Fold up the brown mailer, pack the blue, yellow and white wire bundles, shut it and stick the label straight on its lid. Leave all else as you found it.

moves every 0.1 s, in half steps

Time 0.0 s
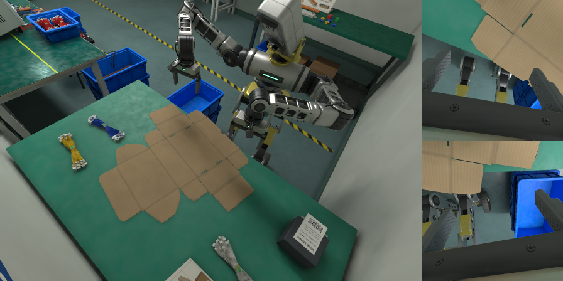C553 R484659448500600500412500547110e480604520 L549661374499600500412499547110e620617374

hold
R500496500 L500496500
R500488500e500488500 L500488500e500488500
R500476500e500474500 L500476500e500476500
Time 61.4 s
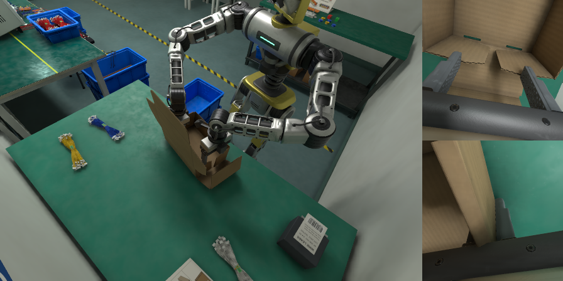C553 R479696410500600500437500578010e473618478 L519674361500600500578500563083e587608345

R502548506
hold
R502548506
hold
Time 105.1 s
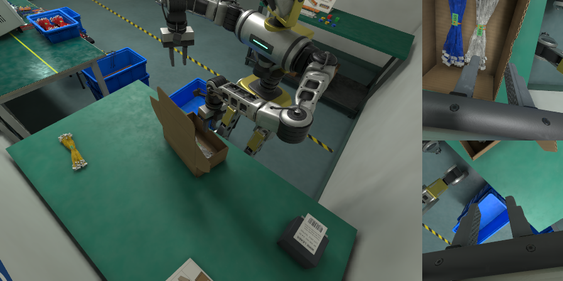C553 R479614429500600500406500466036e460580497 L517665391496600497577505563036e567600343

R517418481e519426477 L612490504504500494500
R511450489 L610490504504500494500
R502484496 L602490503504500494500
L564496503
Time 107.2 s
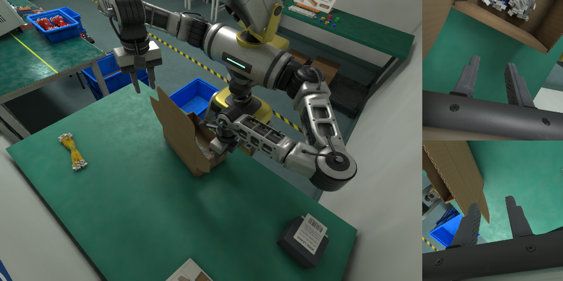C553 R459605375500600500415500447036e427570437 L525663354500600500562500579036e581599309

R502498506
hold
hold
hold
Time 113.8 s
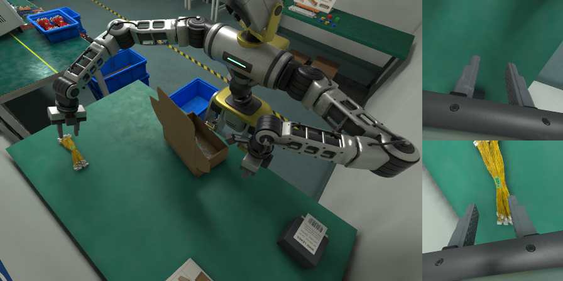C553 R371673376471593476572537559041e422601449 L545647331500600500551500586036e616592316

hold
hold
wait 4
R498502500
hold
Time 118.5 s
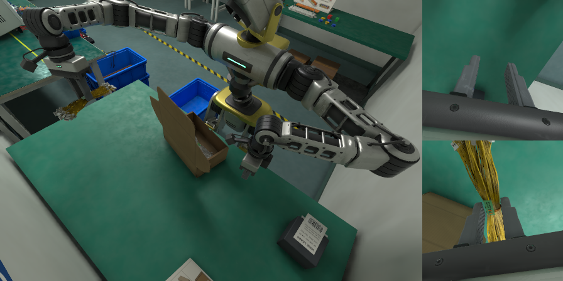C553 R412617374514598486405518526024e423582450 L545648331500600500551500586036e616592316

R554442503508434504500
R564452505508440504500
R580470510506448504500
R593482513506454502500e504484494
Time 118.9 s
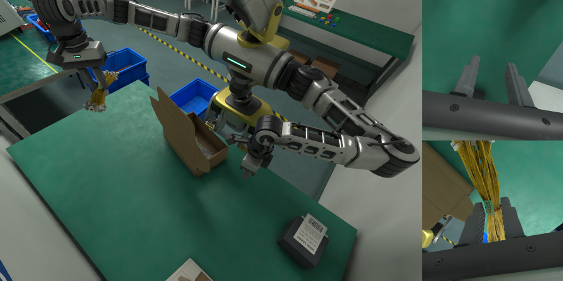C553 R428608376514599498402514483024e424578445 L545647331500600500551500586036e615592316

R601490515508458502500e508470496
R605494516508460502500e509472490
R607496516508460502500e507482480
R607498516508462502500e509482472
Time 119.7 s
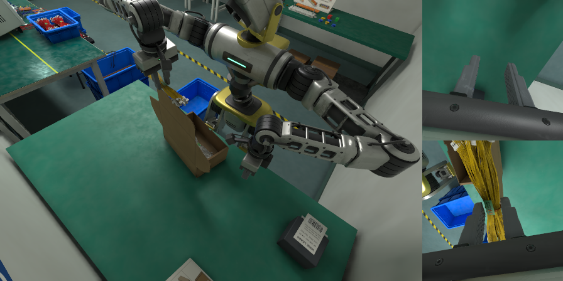C553 R475606383504599516430514430024e430565434 L545647331500600500551500586036e615592316

R597504513506466500500e531478444
R588518511504472500500
R568544510
R546568508500498498500
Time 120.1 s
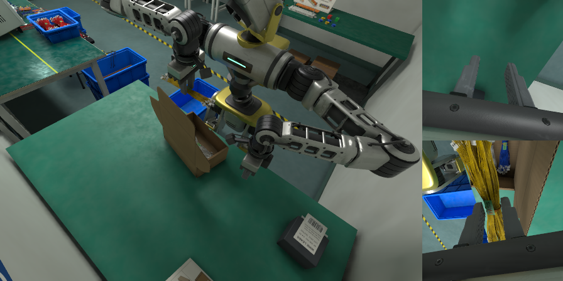C553 R492613385500598519442515420024e436562422 L545647331500600500551500586036e615592316

R528588505496508496500
R518602505494514494500
R514608505494516496500
R514608503494518496500
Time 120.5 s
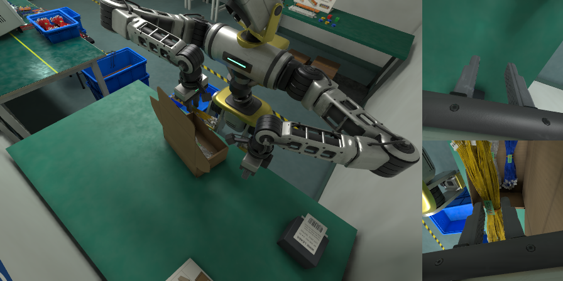C553 R496636386505599515434514426024e434572418 L545647331500600500551500586036e616592316

R514606503494518496500
R514606505496518496500
R514606505496516496500
R512598503494516496500
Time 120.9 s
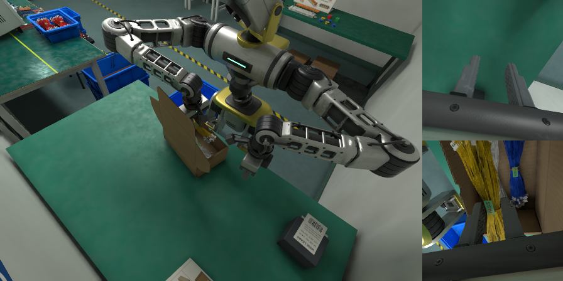C553 R499660387510599511426515435024e432586415 L545647331500600500551500586036e616592316

R508558502
R502518502
R500500500
hold
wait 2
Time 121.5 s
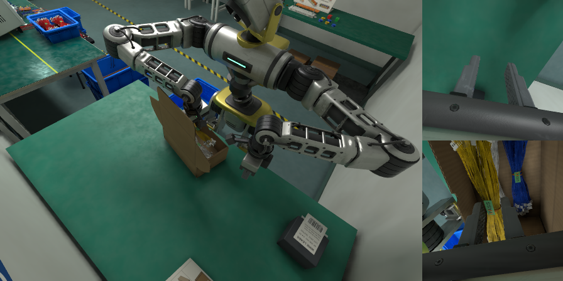C553 R500664387511599509424514437024e432591415 L545647331500600500551500586036e616592316

R500498498
hold
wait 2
R490536491e502512496
R483572485500502500500
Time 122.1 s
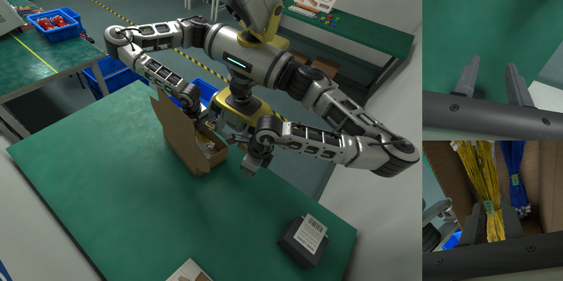C553 R498670386511599509424514437024e432592414 L545647331500600500551500586036e616592316

R488580491
R498574500
R504564504
R506550504500500500512
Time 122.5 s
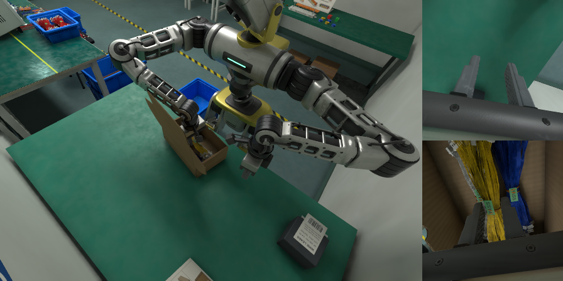C553 R498685386511599510423514437024e434602413 L545647331500600500551500586036e616592316

R504528502
hold
hold
hold
hold
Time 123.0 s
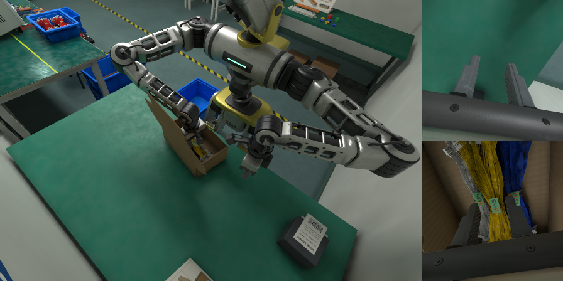C553 R498688386511599509423514437036e434604412 L545647331500600500551500586036e616592316

R494458496
R490418493
R490404491e487436511
R490412491e493442512
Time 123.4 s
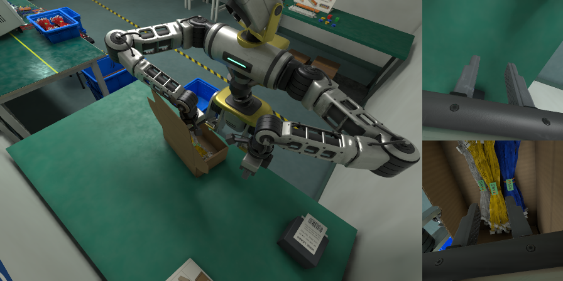C553 R496671384511599509423514437036e432595414 L545647331500600500551500586036e616592316

R494446496e495466510
R498482500500500500500
hold
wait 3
R502502500
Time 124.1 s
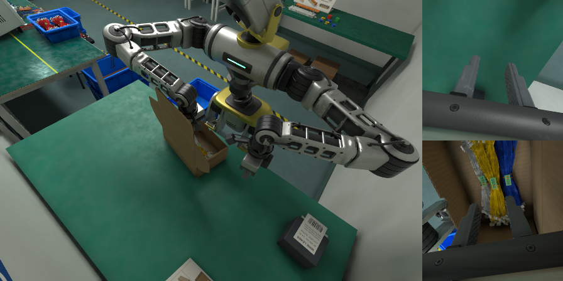C553 R496666384511599509423514437036e432591416 L545647331500600500551500586036e616592316

hold
R500502500
hold
hold
hold
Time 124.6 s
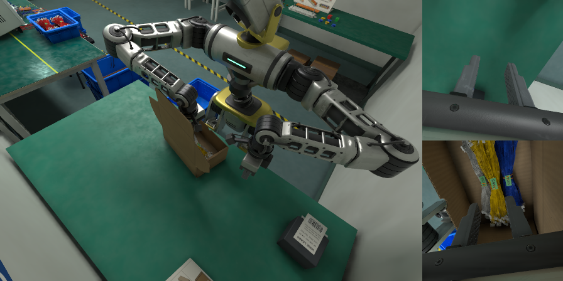C553 R496667384511599509423514437036e432591416 L545647331500600500551500586036e616592316

B496500498
B486500492
B472500483
B459501474
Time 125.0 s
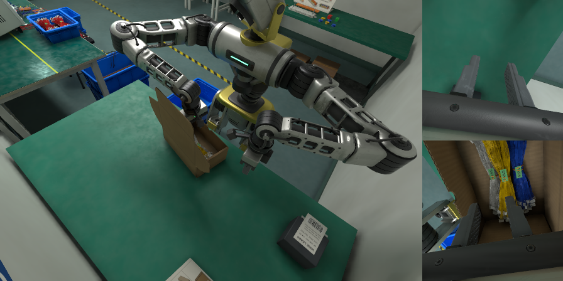C553 R500667392511599509421514440036e435591423 L546648337500600501554500584036e616592319

B449502468
L500500502 B443502465
B442502465
B445502466
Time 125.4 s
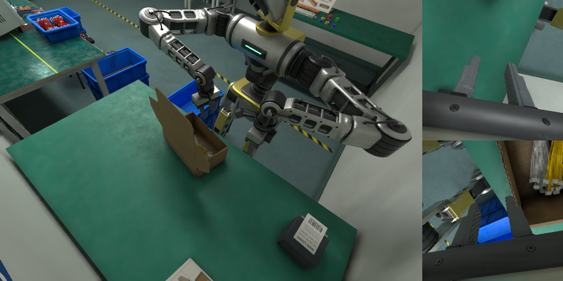C553 R513667417512599507415514449036e451591453 L553647357500600500563500578036e620593331

B452501470
B463501477
B476500485
L500502496 B490500493
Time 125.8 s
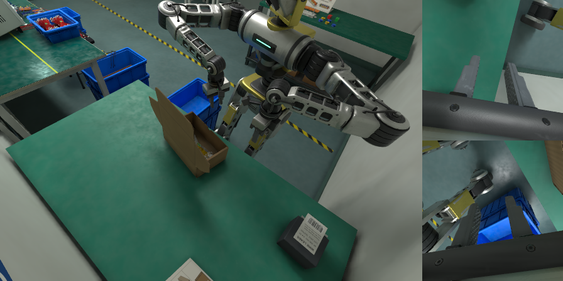C553 R522666431512599506412514454036e465591474 L559647369500600500567500574036e624593339

hold
hold
hold
hold
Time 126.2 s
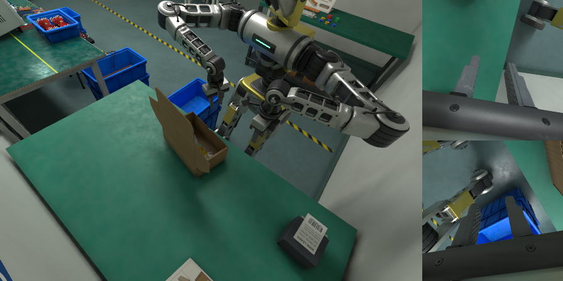C553 R521667430512599507412514454036e465591474 L558648368500600500567500574036e624593339

hold
hold
R456488500498498500534 L474498467504504504534
R412476499494496500500 L450494431508506506500
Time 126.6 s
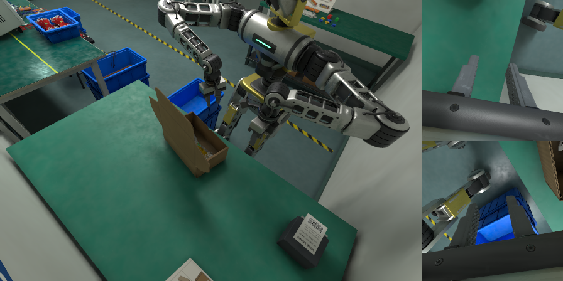C553 R518665430512599506412514454039e464590477 L556647365499600501568500573039e624593339

R396474499494496498500 L440494421510506507500
R398474501494496500500 L438494421510508507500
R398474501494496500500 L438492421508508506500
R398474501494494500500 L438492423506504506500
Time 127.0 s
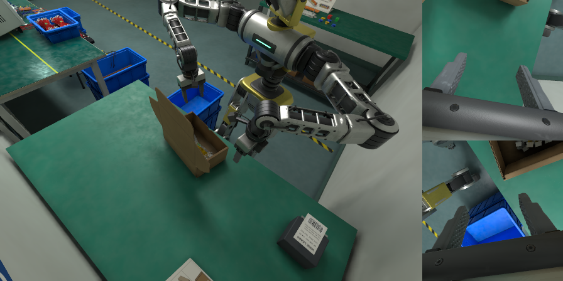C553 R492659430513599501414512450070e462588495 L541646345494599510573497569070e617594338

R398474499494494500500e502490542 L436492425504504506500e446492493
R398474499494496500500e502490532 L434490426504504504500
R398474497494496500500e503492526 L433486438504504504500
R400472495492494500500 L432484456506504506500
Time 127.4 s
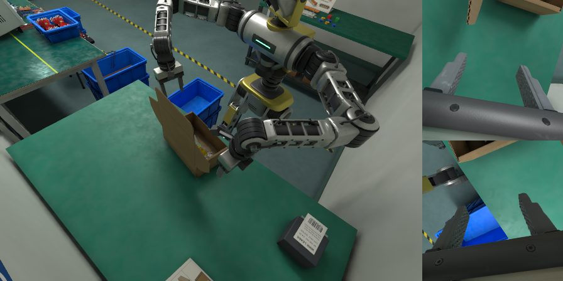C553 R469653430514599496416510446070e462587502 L526643331491599515575497566070e603593337

R402472489492494500500 L429480486508506508500
R405472481492494500500 L431478514510508509500
R418470468490492499500 L457486516
R438468455488492499500 L488496507502502502500
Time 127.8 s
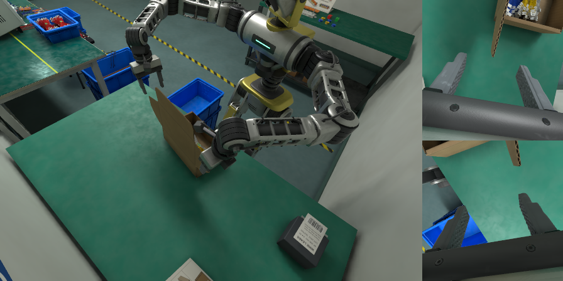C553 R449646424516598490419507441070e462587500 L515640332488597520578497563070e591593339

R473462439486492499500
R501460434486492499500e502486456
R508474458492494500500
R505492486
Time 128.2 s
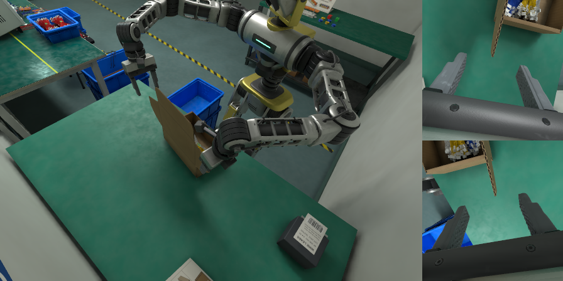C553 R449639414518597484423503437070e462585491 L515640332487597521578497563070e591592339

hold
hold
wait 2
L498500498
hold
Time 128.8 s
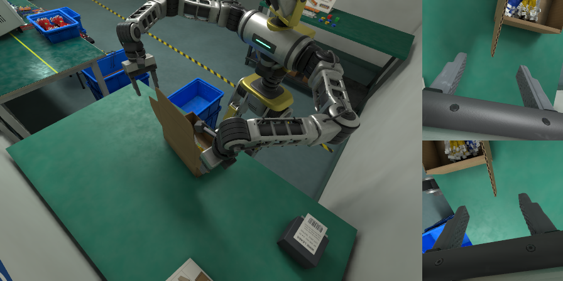C553 R449640414518597483423503437070e462585491 L515640332487597521578497563070e591592339

hold
hold
R509524486 L493524514500498500500
R519548473498498502500 L487548525498496502500
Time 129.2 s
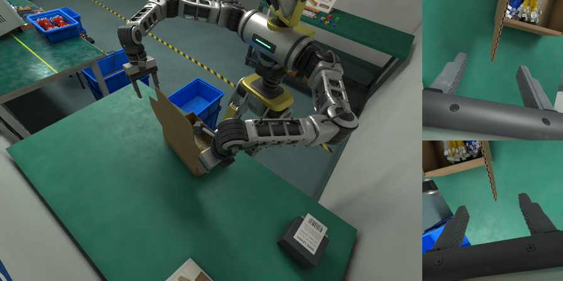C553 R450643412517597483423503437070e462586490 L514643334487597520577497563070e591593339

R522552471 L485550525
R517538479500498500460 L487538519500500500460
R511520489500500500460 L491520514500500500460
R504506496500500500460 L498508504500500500460
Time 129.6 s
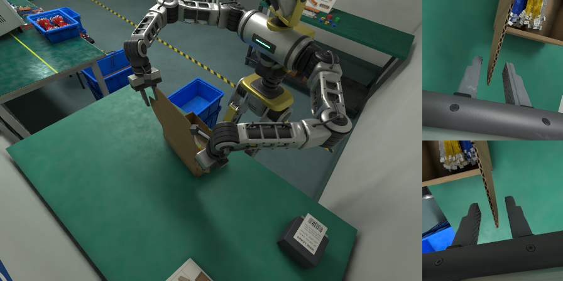C553 R453650408517597483423502436026e462590487 L511650338486597520577498564020e590597339

R502500500500500500465 L500500500500500500470
R500500500
hold
hold
hold
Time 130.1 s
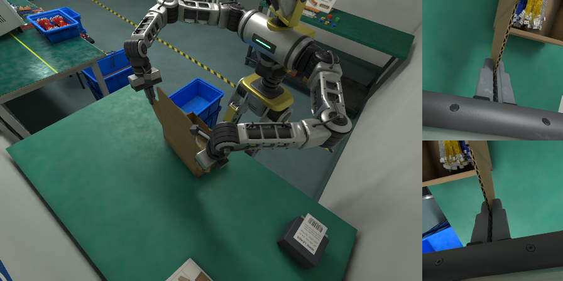C553 R453650408517597483423502436003e462590486 L511650337486597520577498564002e590597339

R502500502500502500500 L500498500500498500500
R508500506500516500500 L506498506500484500500e516494497
R514500509500530500500 L513498513500468500500
R521500511500544500500 L517498519500456500500
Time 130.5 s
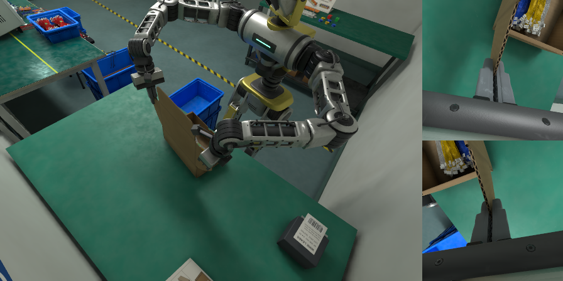C553 R455650409513597480414502450003e462589489 L513650339483597517565498576002e593596339

R527498513500556500500e500480532 L517500525500446500500
R533498512502562500500 L516498531500438500500e532488494
R536498508502566500500 L514498535500432498500e522482497
R538500502502568500500 L508498536500432498500
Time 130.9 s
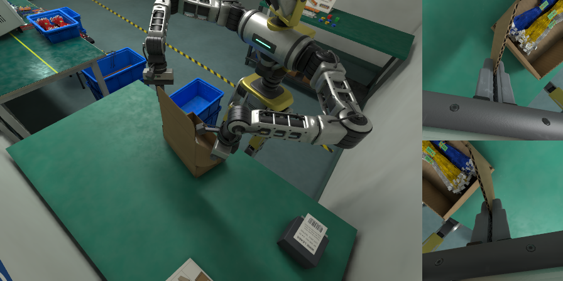C553 R462650411502597477400501496003e462584495 L517650346478597506522499597002e600594338

R538500498502568500500 L504500536500432498500
R536500492502568500500 L500498536500432498500
R535500488502568500500 L496498538500432498500
R533500484502566500500 L490500538500432498500
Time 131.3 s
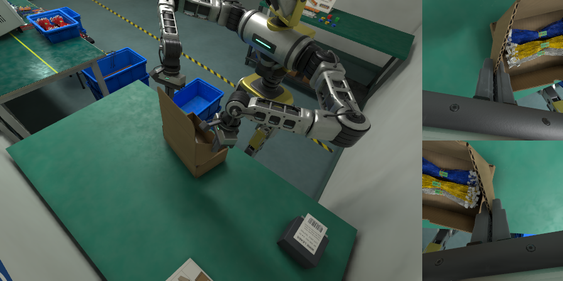C553 R470650409490597480411501546003e463581491 L516650354478597494470500596002e598593338

R531500482502566500500 L486500535500434498500e454492508
R527500479502564500500 L482500531500436498500e451488509
R523500477502558500500 L483500525500442498500
R517500481500546500500 L485500519500454500500
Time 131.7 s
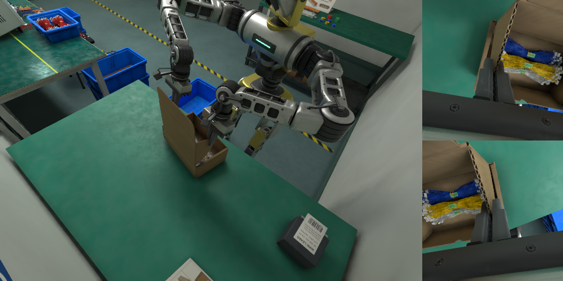C553 R476650405482598487441500581003e465579480 L513650360484598485431500572002e588592340

R511500487500532500500e509490472 L487498511500468500500
R504500492500516500500 L494498506500484500500
R502500498500502500533 L500498502500498500533
R498500508500486500500 L506498496500512500500
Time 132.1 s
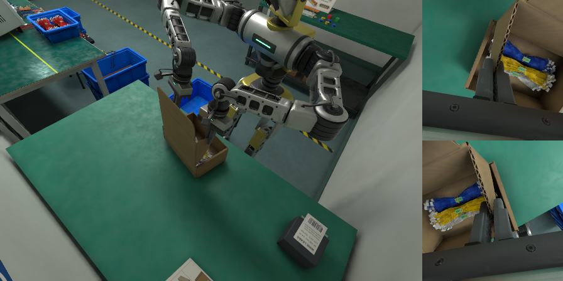C553 R477650404481598489448500586022e466578476 L512650361486598483425500566002e585592341

R493498516500472500534 L516498493500528500538
R487488523498456500500 L535500488500548500500
R481476527498442500500 L551502485502564500500
R475464527500436500500 L557508487502568500500
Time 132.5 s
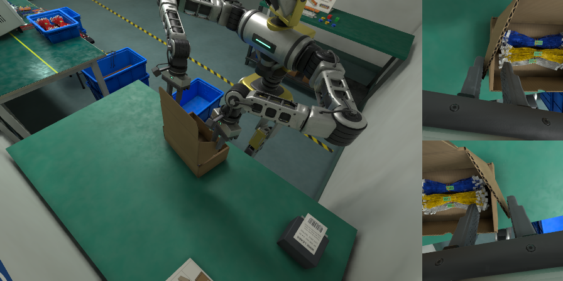C553 R473646409487597482421500561040e464578486 L520650358480598491456499590039e596593338

R475454525500436498500e498500532 L554516495500570498500e566504493
R477442519498436498500e499488548 L542526508498570492500e538502498
R481428513496438498500 L527532521497570490500
R492418504496440498500 L518540533497570488500
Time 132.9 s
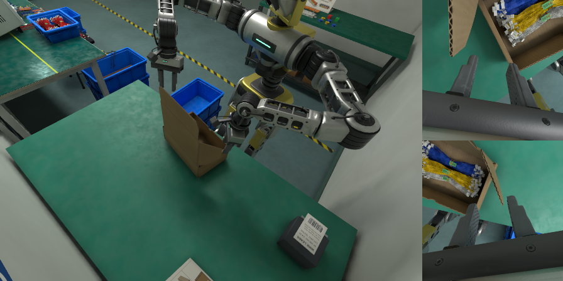C553 R469632413498597476402503518040e463576497 L528656361483599500509502600040e605594337

R504414492496440498500 L510542537497568486482
R513416481496442500500 L506542532495568486500
R518420471494446500530 L501542526495568486500
R516438455494450502500e510478454 L497542518495562488500e458508508
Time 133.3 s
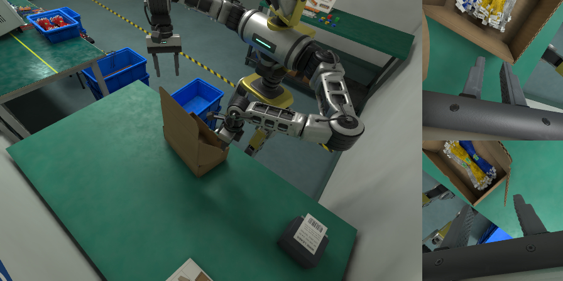C553 R472614408510596474403503475069e464573494 L529666368495600502557501582022e598598338

R513458439494454504500 L495542512495554490500e462506506
R510478420494460506500 L494544506496540494500
R509492408492462508500 L496542504496524496500
R507498402491462510500 L498526500498510498500
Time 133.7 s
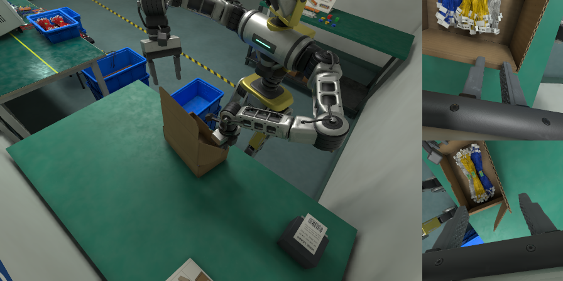C553 R474609389514595473416497446070e468571478 L528674370500600500577500564022e591600339

R507498408491466510500
R503502442494480506500 L500512498500500500500
R499504480
hold
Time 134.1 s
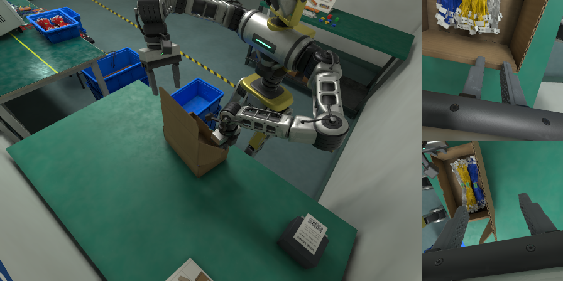C553 R475609380514595471424492436070e472573465 L528674370500600500577500564022e591600339

hold
hold
hold
R496500498
R494500496
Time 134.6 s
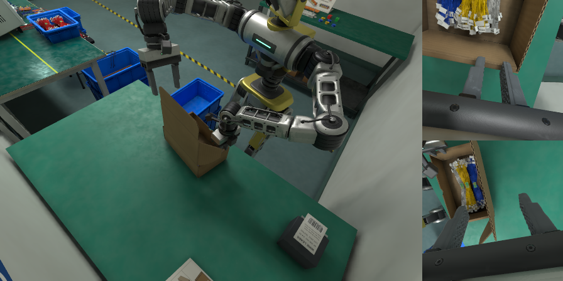C553 R474609380514595471423492436070e472573466 L528674370500600500577500564022e591600339

hold
hold
hold
R506536502502498498500e494508508
R510572507504498496500
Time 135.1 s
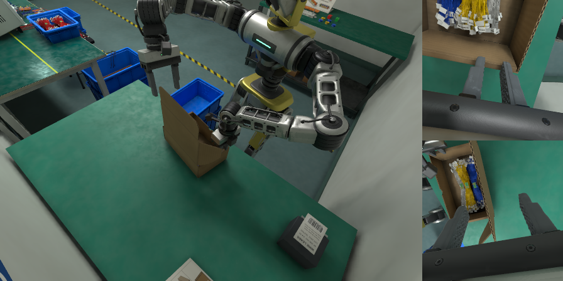C553 R475612380515595472424492436070e472573466 L528674370500600500577500564022e591600339

R508584506506500492500
R504576502509500488460
R502552500506500492460
R500530500504500498460
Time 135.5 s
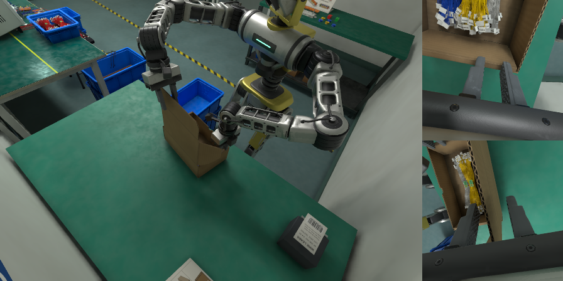C553 R476628381520595476424500435029e470581465 L528674370500600500577500564022e591600339

R500512500502500500471
R498504498
hold
hold
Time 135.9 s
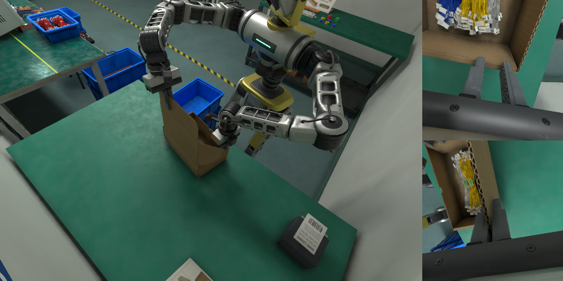C553 R476629381520595477424501435003e470582465 L528674370500600500577500564022e591600339

hold
hold
R500504500489500511500
R502506502479500525500e484484545
R504508504470500534500
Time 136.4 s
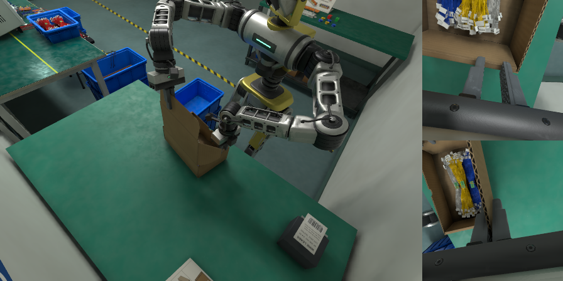C553 R477629381508594467425484436003e468581470 L528674370500600500577500564022e591600339

R504508504464500542500
R504510506459500548500
R504512506457500552500
R504514504457500550500e497492526
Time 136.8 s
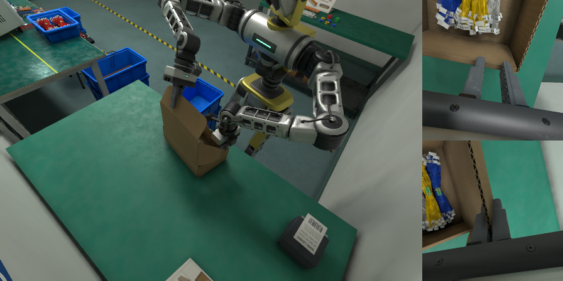C553 R479630383476576440439440449003e465577481 L528674370500600500577500564022e591600339

R504516504461498548500
R502516502462498546500
R500516502462498546500
R500516500462498546500
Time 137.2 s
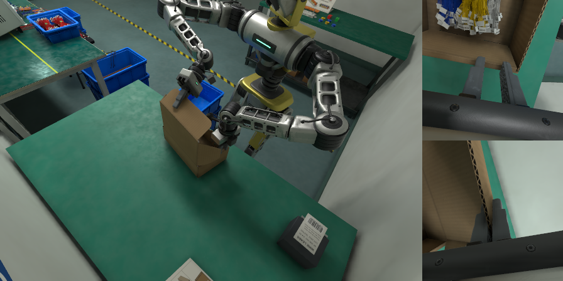C553 R480632384454541421467410472003e463585482 L528674370500600500577500564022e591600339

R500518500459498548500e499576480
R498516498459498550500e505574474 Le502504500
R498516498459500548500e509570472
R496514498462500544500e513562473
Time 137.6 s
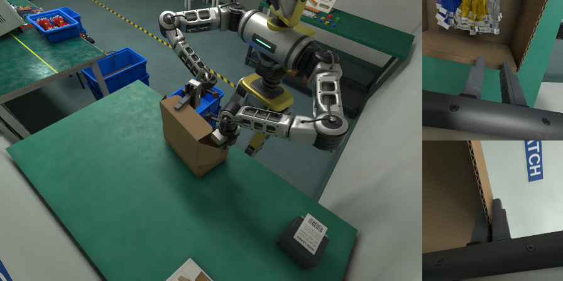C553 R480634384447500415500400500003e464601477 L528674370500600500577500564022e591600339

R496512498466500540500e515552473
R496510498474500533500e513540481
R498506498483500521500e510536493
R498504500489500511500
